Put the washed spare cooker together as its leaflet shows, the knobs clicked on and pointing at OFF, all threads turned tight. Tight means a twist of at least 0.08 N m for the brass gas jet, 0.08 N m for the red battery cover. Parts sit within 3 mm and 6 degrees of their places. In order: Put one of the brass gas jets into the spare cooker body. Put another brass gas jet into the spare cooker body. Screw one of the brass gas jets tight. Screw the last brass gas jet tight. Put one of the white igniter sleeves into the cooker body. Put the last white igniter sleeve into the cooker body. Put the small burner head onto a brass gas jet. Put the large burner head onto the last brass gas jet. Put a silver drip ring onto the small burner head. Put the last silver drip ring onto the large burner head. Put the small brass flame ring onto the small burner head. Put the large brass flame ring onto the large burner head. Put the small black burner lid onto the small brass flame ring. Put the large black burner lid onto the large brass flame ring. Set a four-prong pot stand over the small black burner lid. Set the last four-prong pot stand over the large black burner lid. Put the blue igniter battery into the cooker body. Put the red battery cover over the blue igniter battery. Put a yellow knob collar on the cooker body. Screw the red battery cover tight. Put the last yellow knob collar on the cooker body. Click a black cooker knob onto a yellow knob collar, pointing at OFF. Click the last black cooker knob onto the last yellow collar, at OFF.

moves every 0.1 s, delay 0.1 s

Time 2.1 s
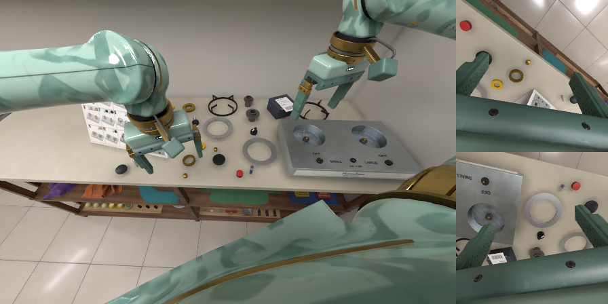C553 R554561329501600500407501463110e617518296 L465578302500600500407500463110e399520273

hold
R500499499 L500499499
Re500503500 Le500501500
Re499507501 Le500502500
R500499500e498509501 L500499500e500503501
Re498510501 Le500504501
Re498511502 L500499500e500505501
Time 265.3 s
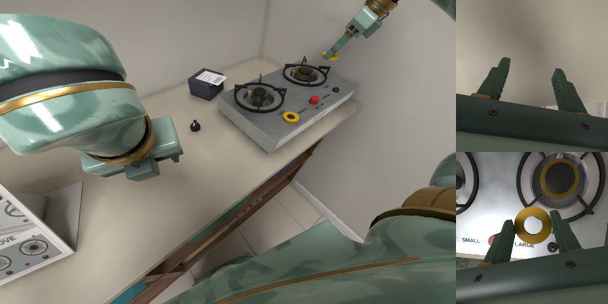C553 R586553393468591525563500578048e604518309 L462564293486593535593500536058e402494259

R525524489 L504511535
R530529487 L504513542
R531530486 L504515546
R529527487 L504515547501501499500
R521520490500501500500 L504514547
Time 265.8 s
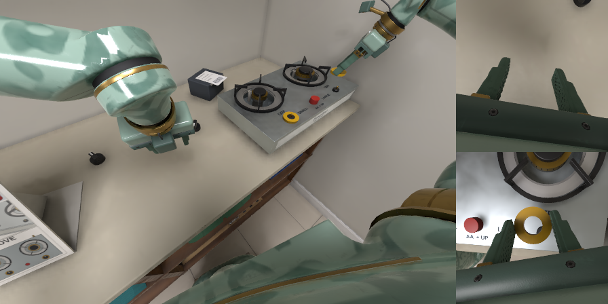C553 R599565388468591525563500578048e612525302 L464570312486593534593501537058e407500266

R514513493 L504514548
R507506496 L504514548
L504515547
L504514547501501500500
L504513545
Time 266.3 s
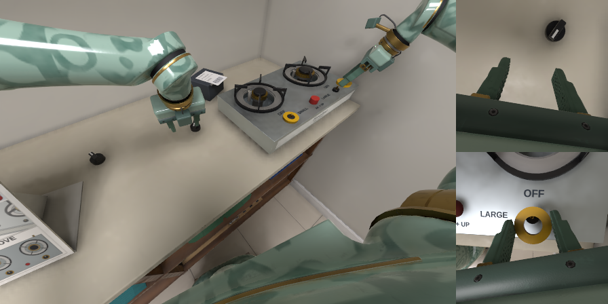C553 R605572385469591525563500577048e616528299 L466579337486593534593500536058e417511276

L504511536
L503508526
R500499499 L502503513
L501500504
hold
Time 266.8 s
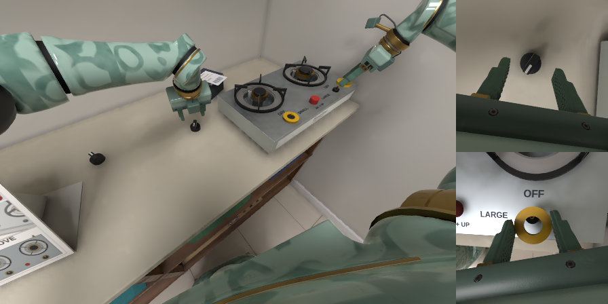C553 R605572385469591525563500577048e616528299 L467584353486593534594501535058e429519281

hold
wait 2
R501499499 L500499500
hold
hold
R500499499
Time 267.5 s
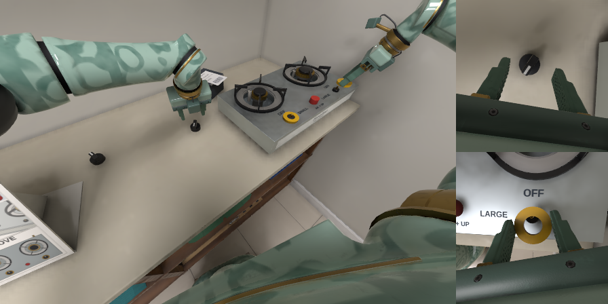C553 R606572384469591525563500577048e616528299 L468584354486593535594500535058e429519281

hold
R499500499
R496505502
R493510504 L500501500
R494511503 L499509503
R496509502 L498518505
R498507500 L498524503
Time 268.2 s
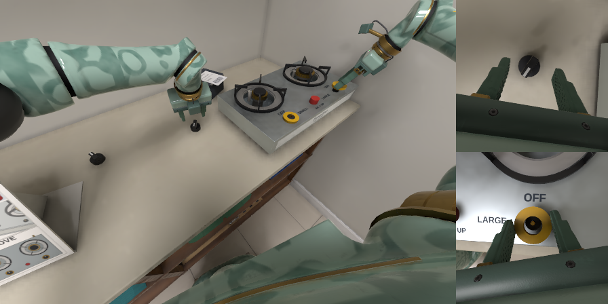C553 R604576386469592525563500577048e615529300 L467587355487593535594500535058e429520281

R499507500 L499526501
R500507499 L500521500
R500506499 L500514499
R500503499 L500507499
hold
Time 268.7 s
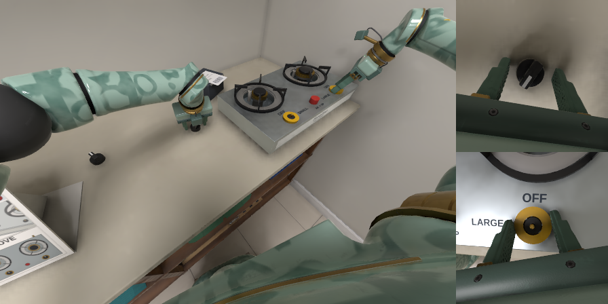C553 R603580386469591525563500577048e615530300 L467598355486593535594500535058e430528282

hold
L500499500500500499466
hold
hold
hold
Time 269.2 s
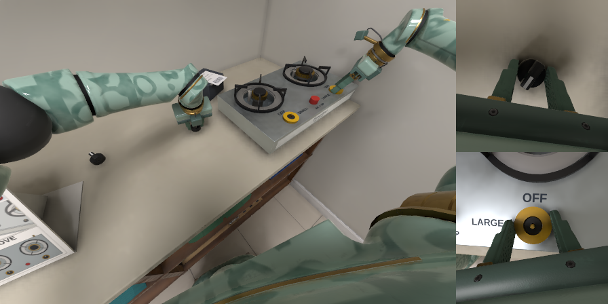C553 R603580386469591525563500577048e615530300 L467598355487593535594500535036e430528282

hold
hold
R500501500500500500510
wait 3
R499492499 L500492499500502500500
R497480498 L500478499500505500500
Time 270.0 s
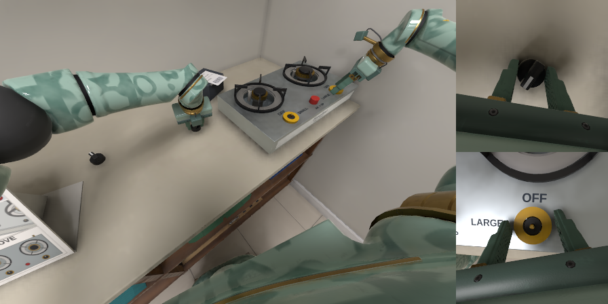C553 R603580386469592525563500577058e615530300 L467598355487593535594500535036e429528282

R487470494 L500463498500511500500
R473468488500499500500 L501452495500520500500
R460472484 L501446491500526500500
R453479482500499499500 L500446485500530500500
R449485481499498499500 L499449478499534500500
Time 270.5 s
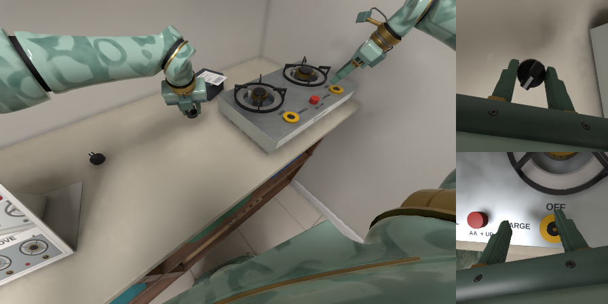C553 R592567382468591525563500578058e617528297 L467578354497593538600500509036e422516279

R448489480499498500500 L497453470499536499500
R447492481 L496461461499538499500
R446494481500498500500e494492506 L494470452499539500500e479493486
R445496481e491489509 L493480446499540500500e462495473
R446497482499498501500 L492491442499540499500e462500472
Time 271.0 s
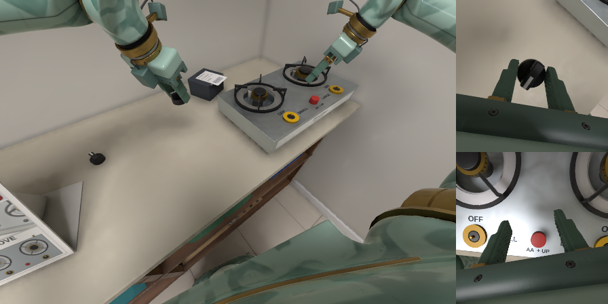C553 R565561373469592525561499579058e616526298 L466555337520593532584501446036e404506268

R446499482499498501500 L491500440498540499500e465505473
R446500483499498500500 L491507441498539499500
R446501483500498500500 L491512442498538499500
R445501483500498500500 L490517442498536500500
R446502484500498500500 L490520443498533500500
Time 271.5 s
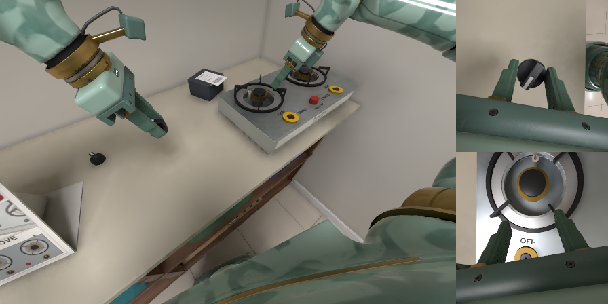C553 R535561365469592523558500581058e608521306 L461555306536592511527501404036e386509254

R446503484500498500500 L490522444498531500500
R446503485500498500500 L491522451499526500500
R446504485499498500500e463490518 L493519462499519500500
R446505486500498501500 L495513476499511500500
R446506486500498501500 L498506489
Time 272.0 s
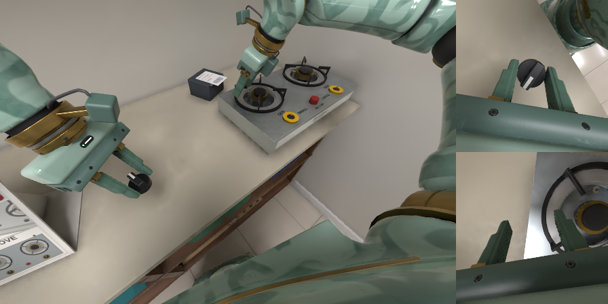C553 R506563357468592521556500583058e590516318 L456566280537593492478501403036e377516244

R446507486500498500500 L500501497499501500500
R446507487
R445508488500498500500
R445509489
R446510489
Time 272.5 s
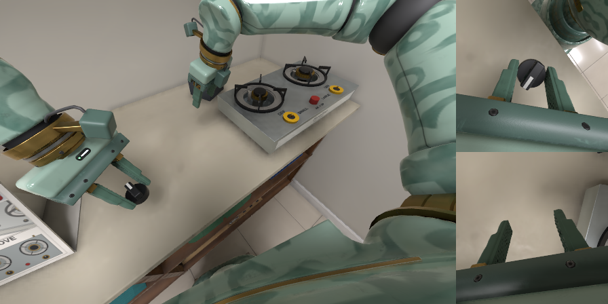C553 R477567350468593520553500585058e565514325 L456567278536593490474500404036e376517243

R446511490501499501500
R446512491501498501500
R446514492
R447517494500499500500
R448519495500499500500
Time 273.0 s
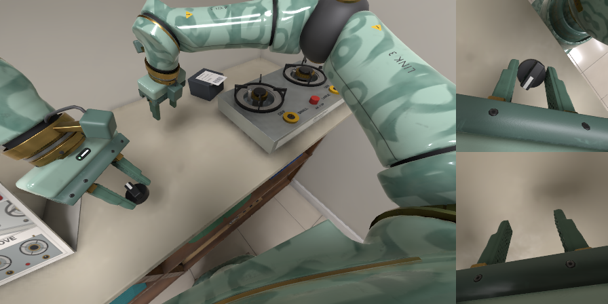C553 R447573345468593519551500586058e537518325 L456567278536593490474500404036e376517243

R456521497
R469522498501499501500
R483516500
R494507502
hold
